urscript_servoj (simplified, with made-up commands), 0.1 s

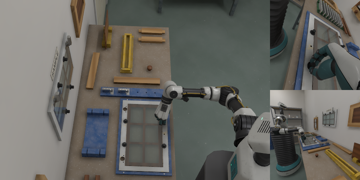R joints 1 58 101 92 -80 -69, 374 -387 35, 0 0 -100, 24 97 0, 9, tips 15 33 124, 24 58 125, 7 56 125, -10 43 56, -22 42 51. Torso joints 328. Base. Camera 467 537 1657, 5 -57 -82, -99 -13 3
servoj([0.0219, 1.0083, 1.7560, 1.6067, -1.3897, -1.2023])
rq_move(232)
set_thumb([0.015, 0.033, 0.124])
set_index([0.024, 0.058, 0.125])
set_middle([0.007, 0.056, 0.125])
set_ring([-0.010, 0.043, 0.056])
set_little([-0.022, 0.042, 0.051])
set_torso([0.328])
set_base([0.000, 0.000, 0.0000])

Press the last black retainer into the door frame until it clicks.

servoj([0.0154, 1.0286, 1.7718, 1.6204, -1.3807, -1.1884])
rq_move(228)
set_thumb([0.015, 0.030, 0.124])
set_index([0.023, 0.059, 0.124])
set_middle([0.007, 0.057, 0.124])
set_ring([-0.010, 0.043, 0.055])
set_base([0.000, 0.000, 0.0001])
